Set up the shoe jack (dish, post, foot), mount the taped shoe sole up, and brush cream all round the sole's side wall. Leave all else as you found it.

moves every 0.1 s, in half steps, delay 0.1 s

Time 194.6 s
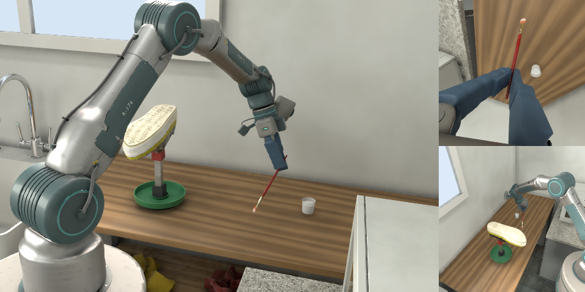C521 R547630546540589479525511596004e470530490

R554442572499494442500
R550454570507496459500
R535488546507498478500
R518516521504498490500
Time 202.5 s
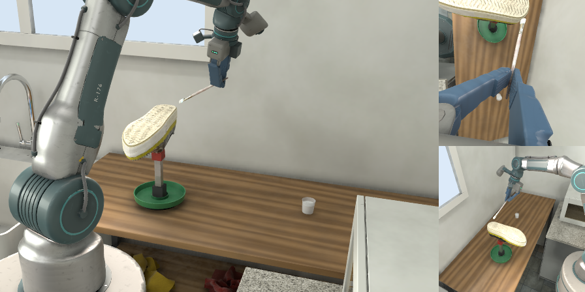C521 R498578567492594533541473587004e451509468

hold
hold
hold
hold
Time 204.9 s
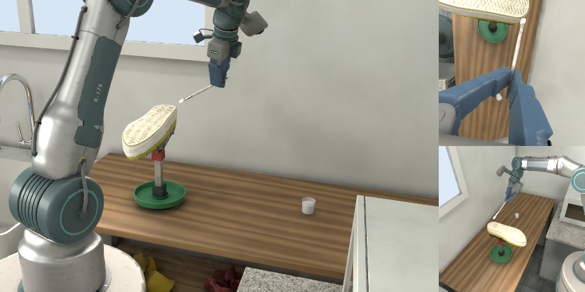C521 R498578567492594533541473587004e451509468

hold
hold
hold
hold
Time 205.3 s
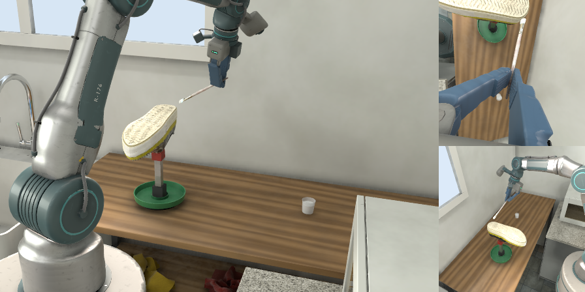C521 R498578567492594533541473587004e451509468

hold
hold
hold
hold
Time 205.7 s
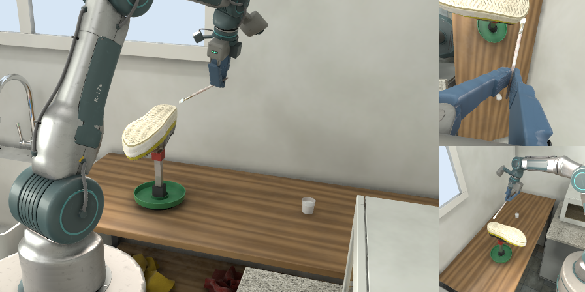C521 R498578567492594533541473587004e451509468

hold
hold
hold
hold
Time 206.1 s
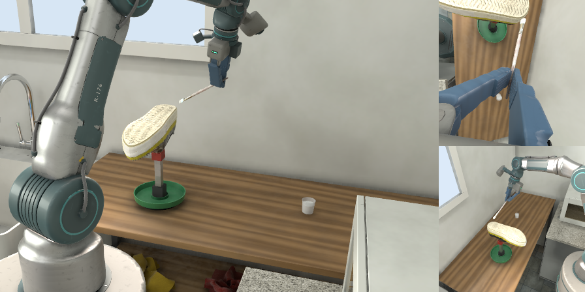C521 R498578567492594533541473587004e451509468

hold
hold
hold
hold
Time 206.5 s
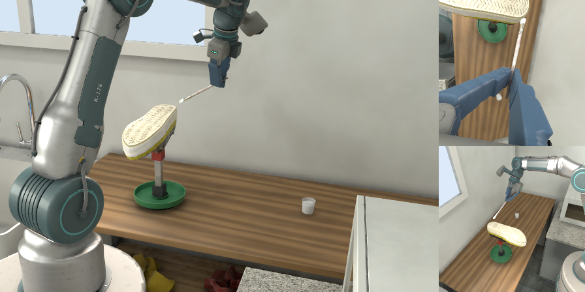C521 R498578567492594533541473587004e451509468

hold
hold
hold
hold
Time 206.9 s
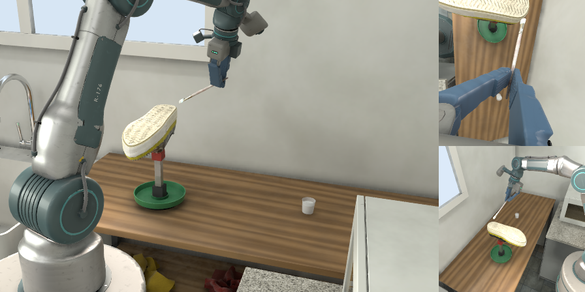C521 R498578567492594533541473587004e451509468

hold
hold
hold
hold
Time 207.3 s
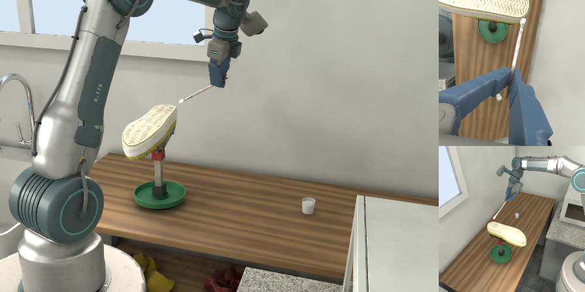C521 R498578567492594533541473587004e451509468

hold
hold
hold
hold
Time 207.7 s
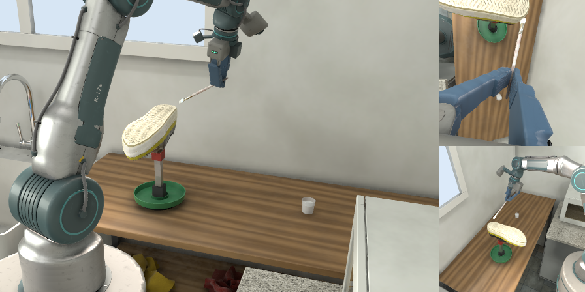C521 R498578567492594533541473587004e451509468

hold
hold
hold
hold
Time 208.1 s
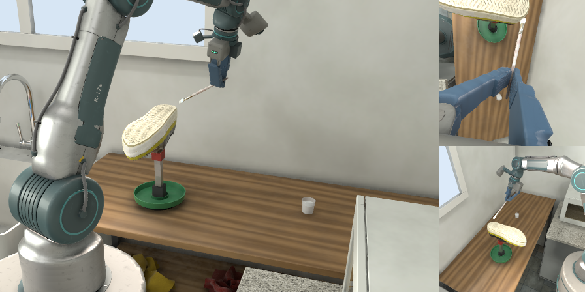C521 R498578567492594533541473587004e451509468

hold
hold
hold
hold
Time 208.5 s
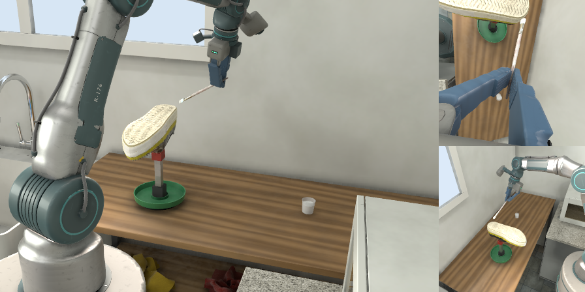C521 R498578567492594533541473587004e451509468

hold
hold
hold
hold
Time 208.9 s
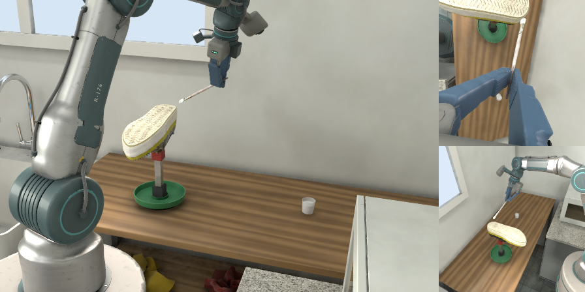C521 R498578567492594533541473587004e451509468

hold
hold
hold
hold
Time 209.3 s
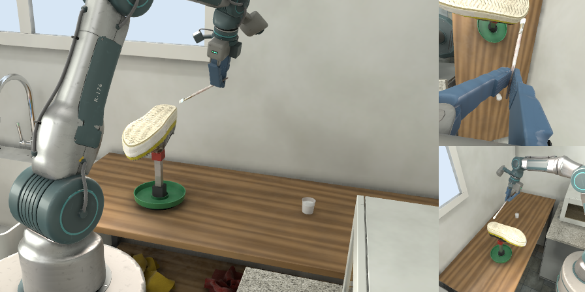C521 R498578567492594533541473587004e451509468

hold
hold
hold
hold
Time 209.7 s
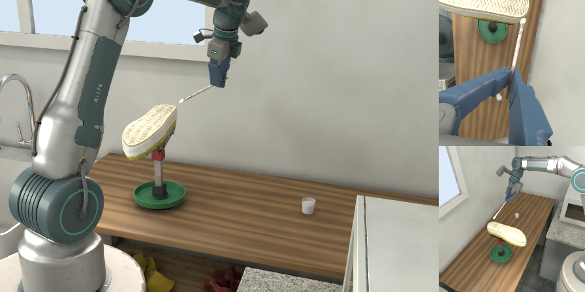C521 R498578567492594533541473587004e451509468

hold
hold
hold
hold
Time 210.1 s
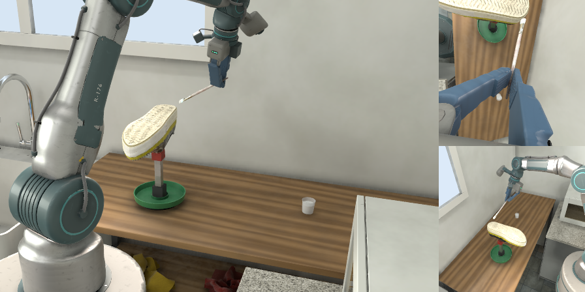C521 R498578567492594533541473587004e451509468

hold
hold
hold
hold
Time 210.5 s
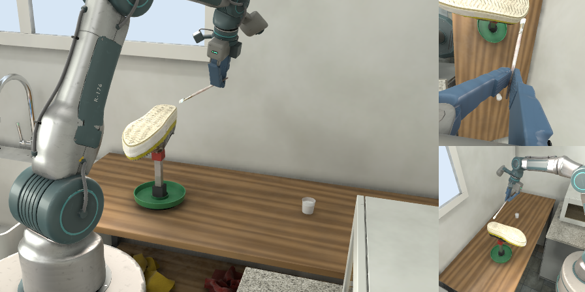C521 R498578567492594533541473587004e451509468

hold
hold
hold
hold
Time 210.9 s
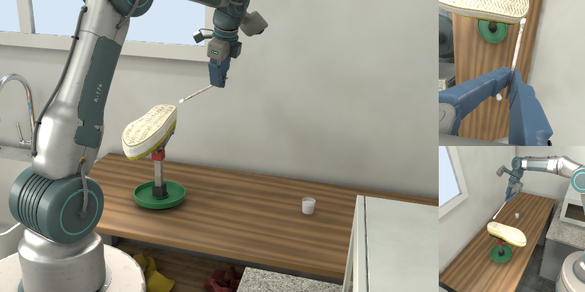C521 R498578567492594533541473587004e451509468

hold
hold
hold
hold
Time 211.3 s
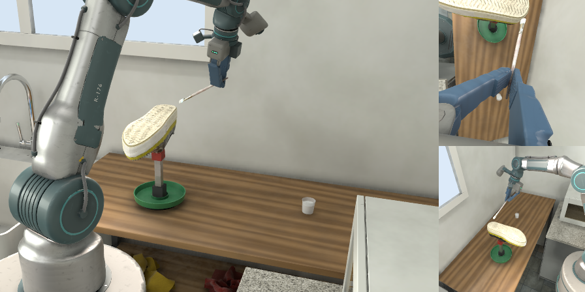C521 R498578567492594533541473587004e451509468

hold
hold
hold
hold
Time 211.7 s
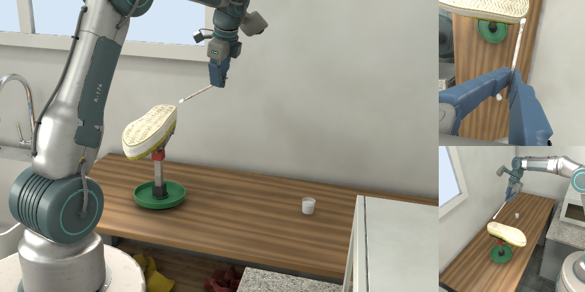C521 R498578567492594533541473587004e451509468

hold
hold
hold
hold
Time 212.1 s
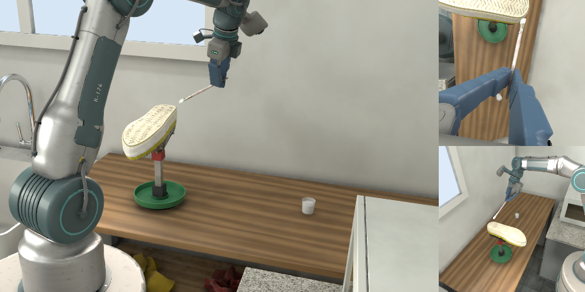C521 R498578567492594533541473587004e451509468

hold
hold
hold
hold
